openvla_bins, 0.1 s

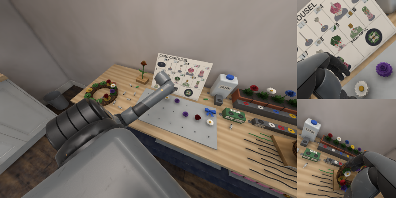R 552 121 198, 0 64 76, 71 -54 46, 96, tips 17 -13 122, 29 106 123, 6 107 125, -18 107 121. L 142 -53 767, 0 65 76, -47 67 -57, 48, tips 17 -15 123, 26 -79 125, 6 -79 125, -13 -40 66. Base. Head 45 50. Camera 649, 0 -64 -77

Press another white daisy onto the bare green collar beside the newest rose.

128 128 128 128 128 128 255 128 128 128 128 128 128 128 128 128 128 128 128 129 132 133 128 128 128 127 128 128 128 128 128 128 128 128 128 128 128 128 128 128 128 128 128
